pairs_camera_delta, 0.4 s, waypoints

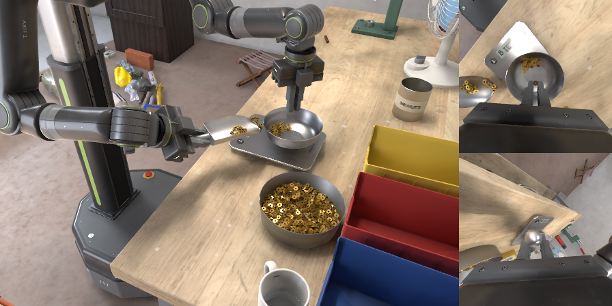R -62 -34 884, 58 7 81, -34 -89 32, 17. L 159 -117 959, 0 77 64, 95 -19 23, 8. Camera 644, 0 -77 -64

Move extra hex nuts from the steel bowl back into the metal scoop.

R: position x=+0 y=+0 z=+0 rotation rx=+0.0 ry=+0.1 rz=-0.1 grip=-17 | L: position x=+2 y=-14 z=-16 rotation rx=+0.0 ry=+2.5 rz=+2.1 grip=+1
